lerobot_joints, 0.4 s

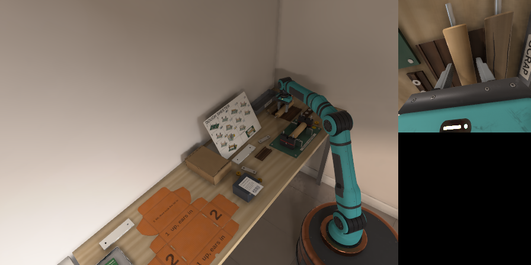R joints 50 23 76 0 80 59, 587 -636 37, 0 0 -100, 94 -33 0, 53. Base. Camera 349 1047 1269, 39 -66 -64, -90 -41 -13
{"j1.pos": 50.4, "j2.pos": 22.9, "j3.pos": 76.4, "j4.pos": 0.2, "j5.pos": 80.4, "j6.pos": 58.8, "grip.pos": 48, "forward.pos": 0.0, "left.pos": 0.0, "turn_left.pos": 0.0}

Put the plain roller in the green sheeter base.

{"j1.pos": 50.4, "j2.pos": 23.0, "j3.pos": 77.1, "j4.pos": 0.2, "j5.pos": 79.6, "j6.pos": 58.8, "grip.pos": 48, "forward.pos": 0.0, "left.pos": 0.0, "turn_left.pos": 0.0}
